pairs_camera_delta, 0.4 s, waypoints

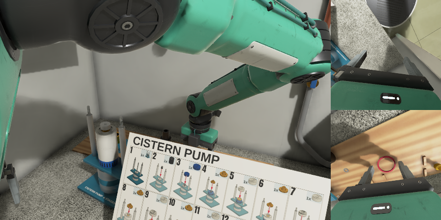R 108 165 944, 0 88 47, 84 26 -48, 73. L -388 204 602, 0 89 46, -93 16 -32, 110. Base. Camera 1402, 0 -89 -46

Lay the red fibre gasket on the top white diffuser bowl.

R: position x=+0 y=+13 z=+5 rotation rx=-0.6 ry=-0.1 rz=+0.1 | L: position x=+0 y=+0 z=+0 rotation rx=+0.1 ry=+0.0 rz=+0.0 | base forward=+0 left=+0 turn_left=+0.0
